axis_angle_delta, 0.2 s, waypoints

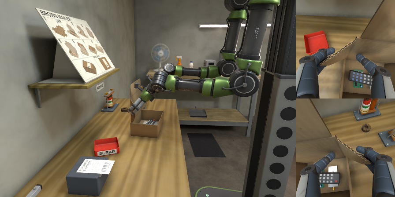R 599 -113 160, 67 -2 -74, -3 -100 0, 53, tips 0 -35 146, 12 34 146, -12 36 147. L 595 113 158, 67 4 -74, 6 -100 0, 53, tips 0 35 146, 12 -34 146, -12 -36 146. Base. Camera 287 1017 498, 23 -93 -28, -97 -24 -1

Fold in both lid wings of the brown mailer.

right position: -2.2 1.5 -0.2; rotation: -0.02 -0.77 -0.63 5.4; gripper: 0.4; thumb: 0.0 2.8 -1.0; index: 0.0 -2.2 -0.5; middle: 0.0 -2.3 -0.5
left position: -2.0 -1.6 -0.1; rotation: 0.06 -0.78 0.62 5.5; gripper: 0.5; thumb: 0.0 -2.8 -0.9; index: 0.0 2.2 -0.5; middle: 0.0 2.2 -0.5
base: 0.0 0.0 0.0
